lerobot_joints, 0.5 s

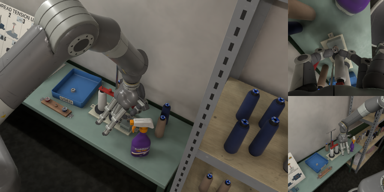R joints 16 42 26 103 -40 46 -164, 614 49 765, 2 0 -100, -100 4 -2, 15, tips 0 -20 158, 30 121 160, 0 18 160, -30 117 163. Torso joints 666. Camera 129 -537 1642, 49 52 -70, 79 -60 10
{"j1.pos": 15.5, "j2.pos": 42.4, "j3.pos": 26.4, "j4.pos": 102.7, "j5.pos": -39.6, "j6.pos": 46.5, "j7.pos": -163.6, "grip.pos": 10, "thumb_x.pos": 0.0, "thumb_y.pos": -20.2, "thumb_z.pos": 158.0, "index_x.pos": 30.3, "index_y.pos": 121.5, "index_z.pos": 159.5, "middle_x.pos": 0.0, "middle_y.pos": 18.0, "middle_z.pos": 160.4, "ring_x.pos": -30.3, "ring_y.pos": 117.4, "ring_z.pos": 163.2, "t1.pos": 666.4}

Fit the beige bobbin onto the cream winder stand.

{"j1.pos": 15.4, "j2.pos": 41.9, "j3.pos": 26.3, "j4.pos": 103.2, "j5.pos": -39.8, "j6.pos": 46.0, "j7.pos": -163.1, "grip.pos": 9, "thumb_x.pos": 0.0, "thumb_y.pos": -19.5, "thumb_z.pos": 157.8, "index_x.pos": 30.3, "index_y.pos": 124.3, "index_z.pos": 156.9, "middle_x.pos": 0.0, "middle_y.pos": 18.1, "middle_z.pos": 160.3, "ring_x.pos": -30.3, "ring_y.pos": 124.7, "ring_z.pos": 156.7, "t1.pos": 666.4}
